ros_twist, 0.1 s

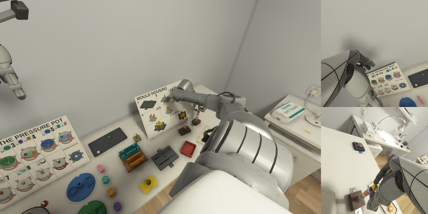R 349 -806 124, -5 -2 -100, -87 -49 5, 9, tips 17 33 122, 18 69 124, 7 47 75, -11 45 67. L 596 -82 604, 0 0 -100, -100 0 0, 104, tips 9 10 133, 25 -112 135, 6 -113 135, -11 -113 131. Base. Camera 109 -70 803, 46 -59 -66, -78 -62 0

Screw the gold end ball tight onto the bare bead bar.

right_twist: {linear: {x: -0.005, y: -0.004, z: 0.002}, angular: {x: -0.04, y: -0.01, z: 2.03}}
right_gripper: {position: 0.009}
right_thumb: {thumb_x: 0.000, thumb_y: 0.000, thumb_z: 0.000}
right_index: {index_x: 0.000, index_y: 0.000, index_z: 0.000}
right_middle: {middle_x: 0.000, middle_y: 0.000, middle_z: 0.000}
right_ring: {ring_x: 0.000, ring_y: 0.000, ring_z: 0.000}
left_twist: {linear: {x: 0.000, y: 0.000, z: 0.000}, angular: {x: 0.00, y: 0.00, z: 0.00}}
left_gripper: {position: 0.104}
left_thumb: {thumb_x: 0.000, thumb_y: 0.000, thumb_z: 0.000}
left_index: {index_x: 0.000, index_y: 0.000, index_z: 0.000}
left_middle: {middle_x: 0.000, middle_y: 0.000, middle_z: 0.000}
left_ring: {ring_x: 0.000, ring_y: 0.000, ring_z: 0.000}
cmd_vel: {linear: {x: 0.000, y: 0.000}, angular: {z: 0.00}}
